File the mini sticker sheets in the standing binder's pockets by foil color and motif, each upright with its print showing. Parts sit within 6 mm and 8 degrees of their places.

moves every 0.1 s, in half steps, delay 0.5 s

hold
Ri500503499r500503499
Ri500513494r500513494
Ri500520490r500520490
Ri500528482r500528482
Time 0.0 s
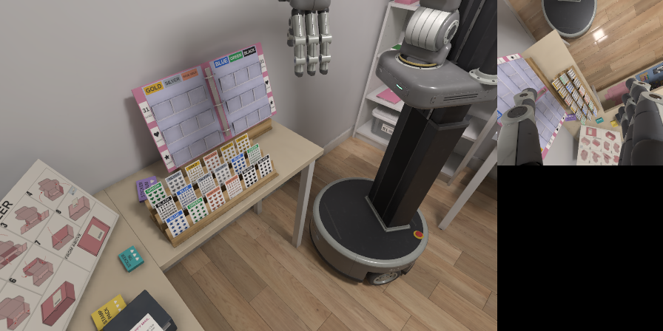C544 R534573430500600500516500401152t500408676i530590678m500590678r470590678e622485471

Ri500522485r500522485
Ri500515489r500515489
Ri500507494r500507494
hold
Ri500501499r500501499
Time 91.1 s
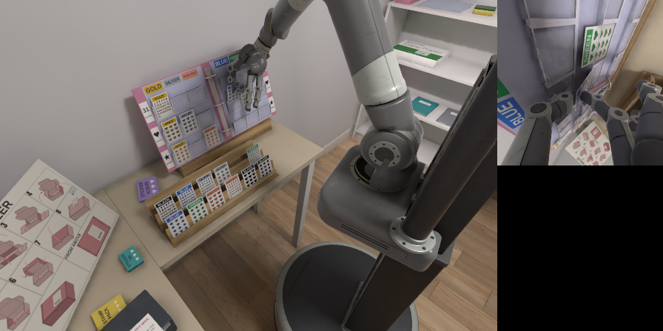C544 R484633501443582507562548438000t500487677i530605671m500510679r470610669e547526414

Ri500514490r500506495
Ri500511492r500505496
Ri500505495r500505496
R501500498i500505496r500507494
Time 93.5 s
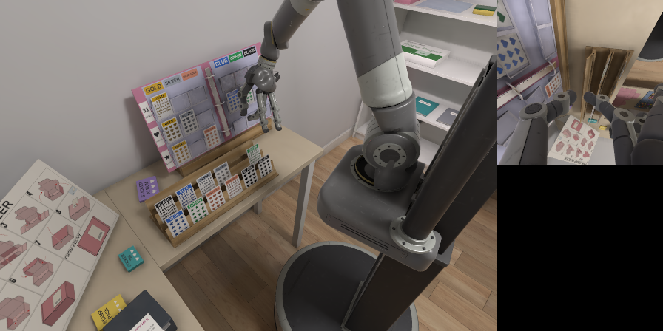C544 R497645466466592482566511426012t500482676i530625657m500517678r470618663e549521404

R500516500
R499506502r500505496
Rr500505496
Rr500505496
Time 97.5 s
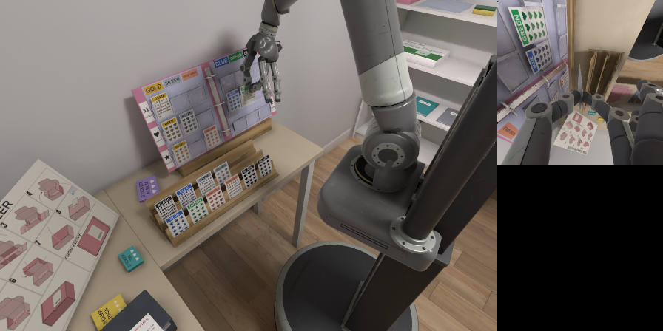C544 R500620481468593480568508427000t500490676i530606671m500510678r470612668e552521406

R484468583503498502500
R480502564
R480530540501500503500
R485532521
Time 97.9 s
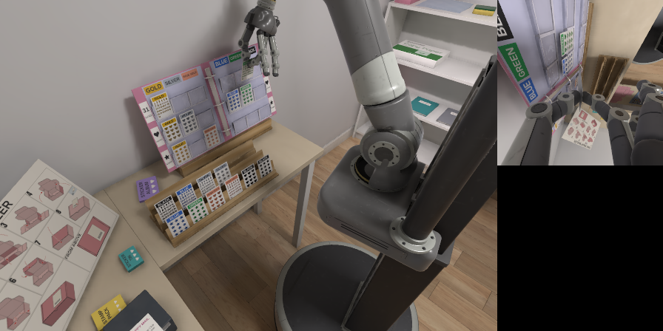C544 R499605499467593482569510428000t500490676i530606671m500510678r470612668e547526416

R492522512
hold
hold
hold
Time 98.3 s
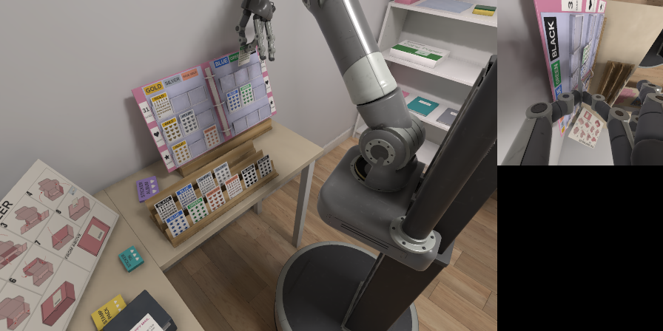C544 R496601515467593482570511429000t500490676i530606671m500510678r470612668e543536430

R496506502503502502500
R492514504505502503500
R495516504
R498514503
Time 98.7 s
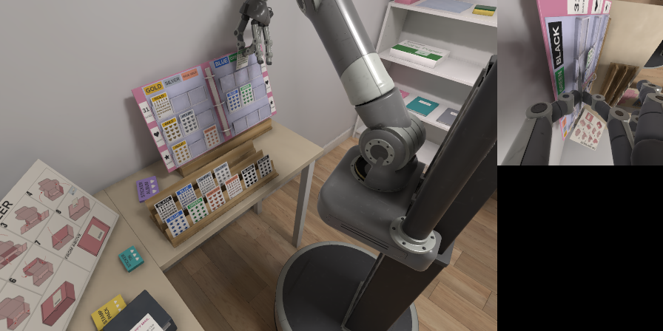C544 R494605517466592482570512429000t500490676i530606671m500510678r470612668e542539433

R499512502
R500512500501500503500
R502512497510500510500
R507510493519500518500
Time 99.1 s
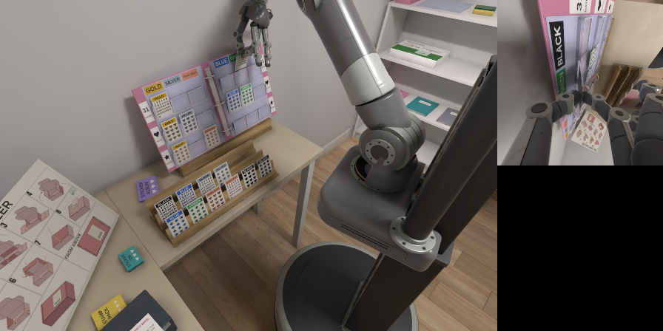C544 R493606517465592484569514429000t500490676i530606671m500510678r470612668e541538432

R503504495524500521500
R498504503526502523500
R493506507522500520500
R497506505517500514500
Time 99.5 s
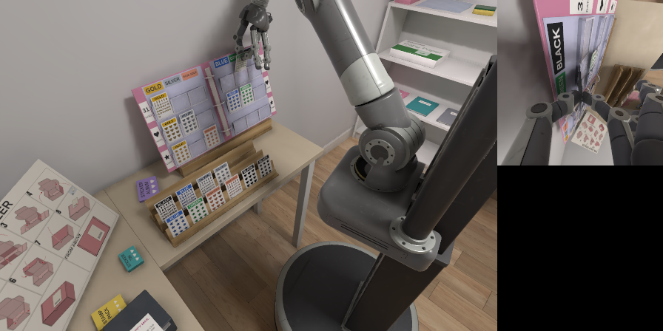C544 R493610518463592485569516429000t500490676i530606671m500510678r470612668e541539432

R499504502510502510500
R499502502507500507500
hold
hold
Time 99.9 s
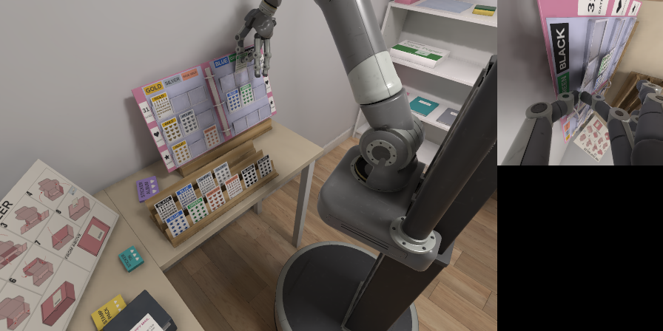C544 R492611518449586502564539434000t500489676i530606671m500509678r470612668e546530423

hold
Rt500504498m500496498r500501499
Rt500501499m500499499r500501500
R501500498t500499500m500501500
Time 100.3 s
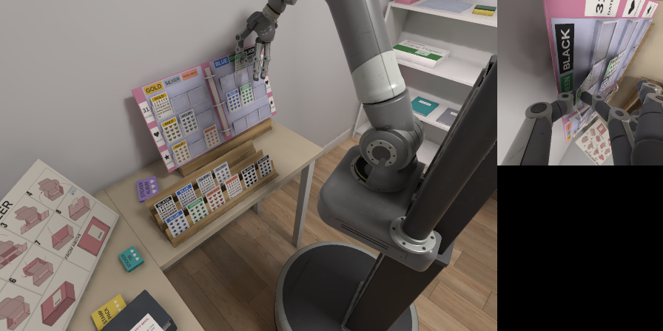C544 R492611519443582508561549438000t500488677i530606671m500510678r470612668e549527420

Rt500498500m500502500r500501499
Rt500497500m500503500
Rt500496500m500504500r500498502
Rt500494499i500509494m500505500r500506495
Rt500496499i500514490m500503500r500509493
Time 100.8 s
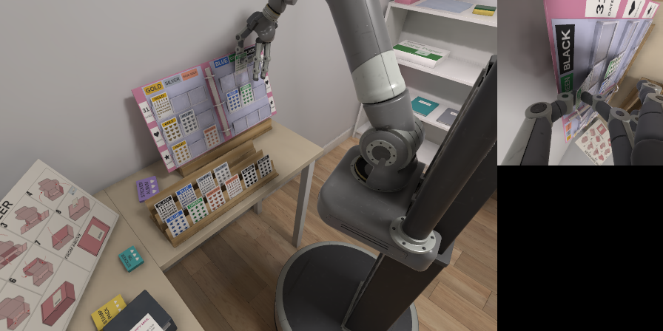C544 R492611519443582508561549437000t500488677i530606671m500511678r470611668e549527420

Ri500515489r500511491
Ri500511492r500508493
Ri500507495r500505496
Rr500503497
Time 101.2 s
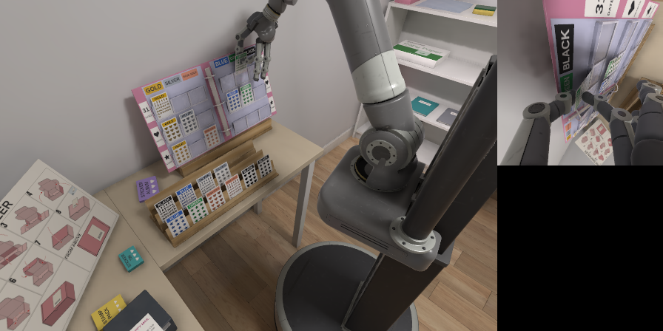C544 R492611518443582508561549437006t500484677i530606671m500514678r470611668e549527420

R501498498i500501499
Ri500501499
R501496498i500502498
R501482498r500503497
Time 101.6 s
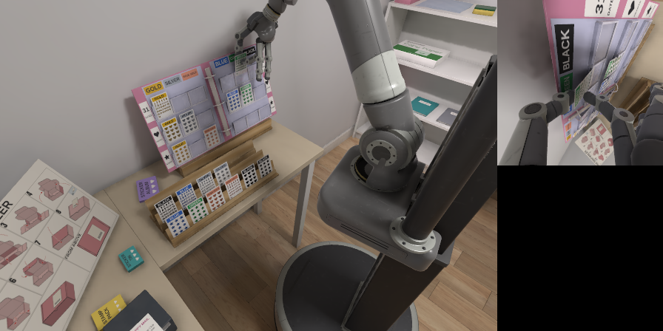C544 R492611518443582508561549437012t500481676i530622659m500516678r470622659e549527420

R502468497498502499500r500503497
R518460481491502492500t500501500r500503497
R529464462483502486500i500503497r500503497
R526484438480504484500r500503497
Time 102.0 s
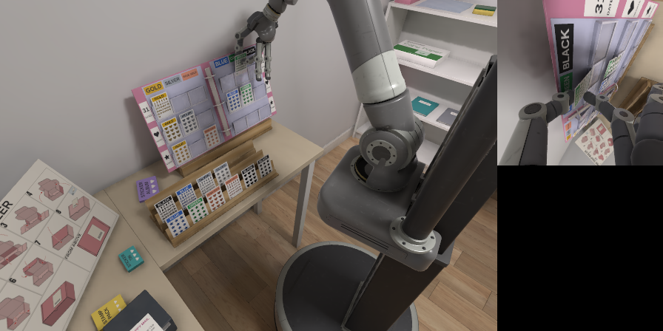C544 R492611518443582508561549437012t500481676i530623659m500516678r470620661e549527420

R514508420480504484500
R494534411485502487500
R477550414487500491500
R470556416488498492500r500506495
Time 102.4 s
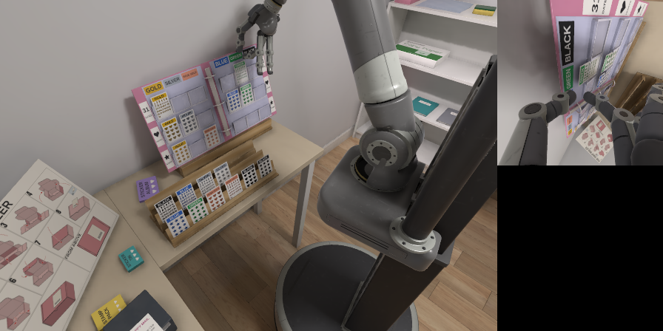C544 R495604515446584505562543435012t500481676i530623659m500516678r470618663e551525418

R469558418491498492500
R470556416493500493500
R470554416493500493500r500505496
R470554416493500493500r500505496
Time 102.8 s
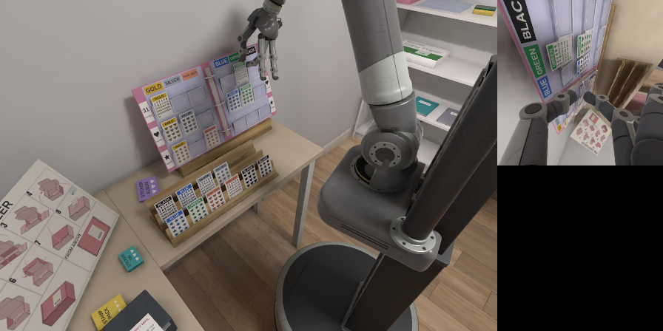C544 R496608498454589495563529428011t500482676i530622659m500516678r470616665e553522410

R469556418493500493500r500505496
R471556419493500493500r500504496
R471554419490500493500
R469554418490498493500
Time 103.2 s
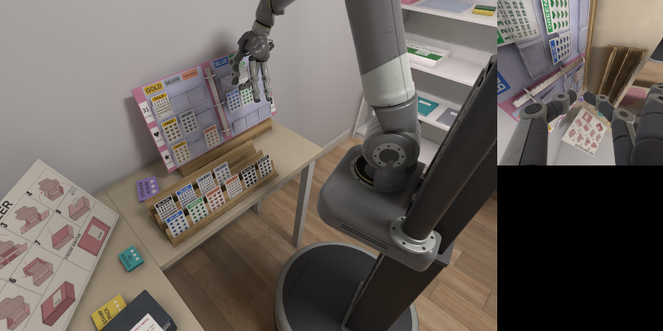C544 R489621479459591490565521427011t500482676i530622659m500516678r470618663e553520403

R469556418493498493500
R470556416493500493500
R471556419492500494500
R474562426493500495500
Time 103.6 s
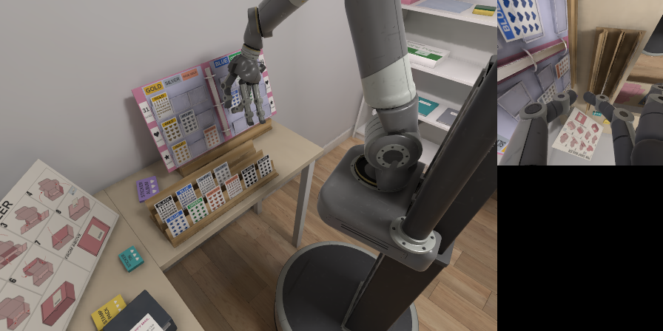C544 R483633461464592485566513426011t500482676i530622659m500516678r470623658e551519399

R478568434495500494500
R485564455
R492554480498500499500
R497536493
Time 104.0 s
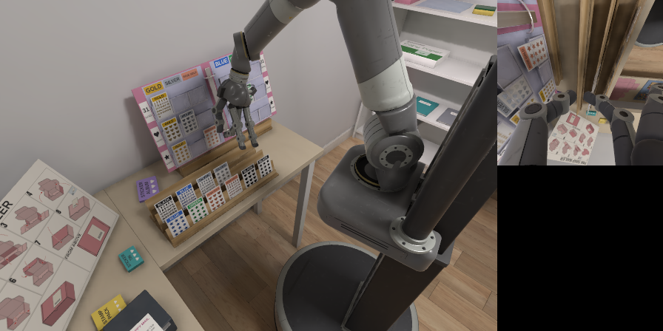C544 R476645443469593479567505426011t500482676i530622659m500516678r470624657e546521395

R501520498
hold
hold
hold
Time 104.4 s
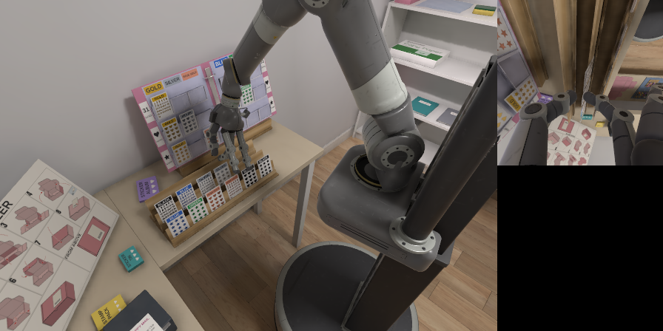C544 R471660431473593476567500425011t500482676i530622659m500516678r470624657e537525394

R505516496
R511532491497500501500
R512540489
R511536491
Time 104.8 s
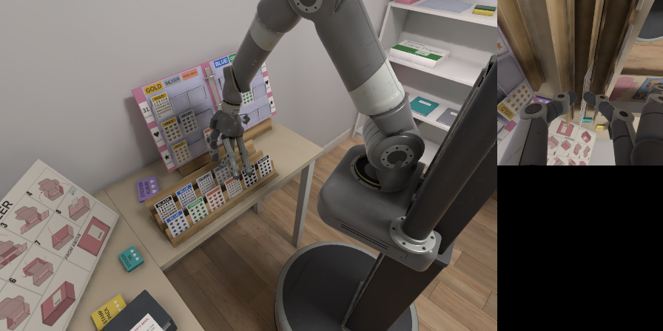C544 R471664430472593475567500425011t500482676i530622659m500516678r470624657e534528395

R507520493
hold
R500500500
Rt500504500i500502498m500496500
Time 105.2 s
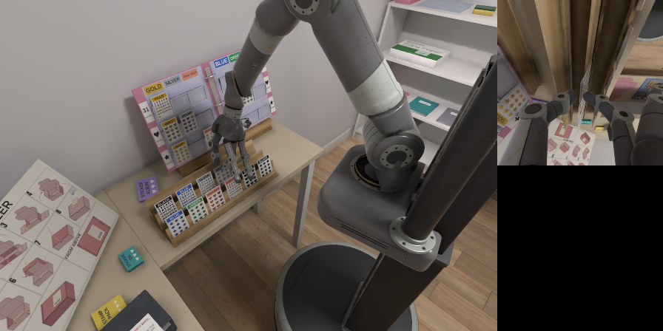C544 R473668429472593474567499426011t500482676i530622659m500516678r470624657e532529396

R500500500t500505500
Rt500505500m500496500
Rt500505500i500503497m500495500
Rt500505500
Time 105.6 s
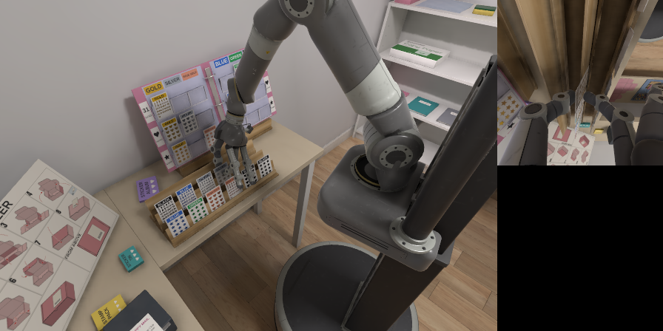C544 R474672428472593474567499425011t500482676i530622659m500516678r470624657e530530397

Rt500505500m500495500
Rt500501499i500503497m500498499
Rt500503498i500500499m500494497r500495505
R500498500i500497502r500493506
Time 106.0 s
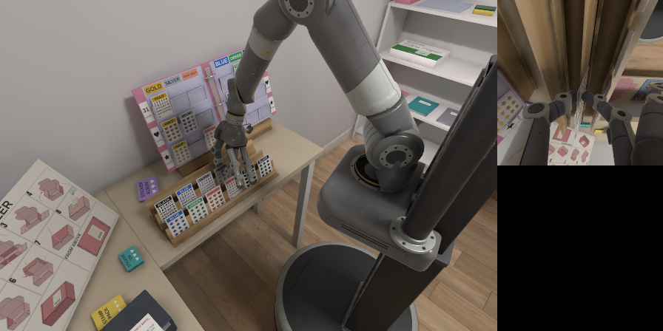C544 R474672428472593474567499425003t500486676i530621660m500512678r470624657e530530397

R499484502t500505498i500497503m500493497r500493506
R498466503i500498501m500494498r500493506
R498454503502500501500r500492506
R499444502t500504499i500499501
R499424502503500502500i500494504r500498502
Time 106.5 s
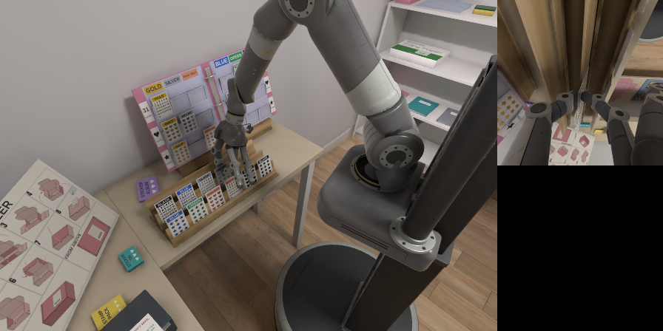C544 R474672428472593474567499425000t500488676i530620661m500510678r470624657e530530397

R493406507505498503500r500498501
R479410527507498505500i500499501m500494498r500498501
R463428550507498505500
R445452569505496506500r500497502
